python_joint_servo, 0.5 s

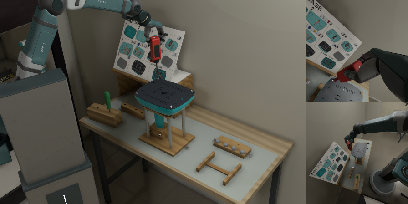R joints 80 24 89 30 -3, 180 -615 483, -3 -1 -100, 21 -98 1, 31, tips 35 26 123, 19 74 125, 3 69 125. Torso joints 716. Base. Camera -1278 78 1194, 77 -34 -54, -45 -89 -7
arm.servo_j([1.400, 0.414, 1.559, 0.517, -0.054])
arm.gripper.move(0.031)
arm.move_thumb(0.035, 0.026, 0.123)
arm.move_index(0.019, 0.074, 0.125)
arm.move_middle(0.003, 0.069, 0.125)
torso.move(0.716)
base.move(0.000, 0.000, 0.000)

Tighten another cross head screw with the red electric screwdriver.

arm.servo_j([1.398, 0.407, 1.550, 0.533, -0.052])
arm.gripper.move(0.016)
arm.move_thumb(0.029, 0.053, 0.114)
arm.move_index(0.020, 0.054, 0.120)
arm.move_middle(0.004, 0.060, 0.122)
